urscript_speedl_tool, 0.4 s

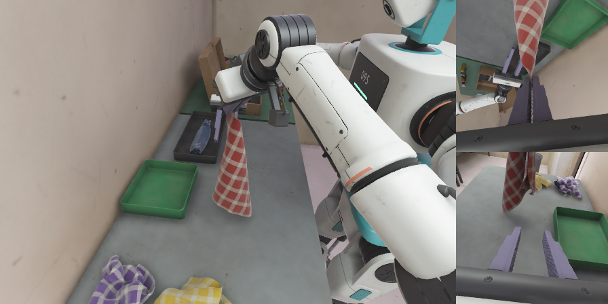R 6 476 737, -10 50 -86, -99 0 11, 40. L 17 255 526, -23 69 68, -89 13 -44, 4. Base. Camera 624, 2 58 81, 100 -4 0

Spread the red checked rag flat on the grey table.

speedl(in_tool([0.000, 0.000, 0.000, 0.00, 0.00, 0.00]), a=5) # right
rq_move(175) # right
speedl(in_tool([0.002, 0.001, 0.002, 0.00, 0.00, 0.00]), a=5) # left
rq_move(244) # left
set_base([0.000, 0.000, 0.000])
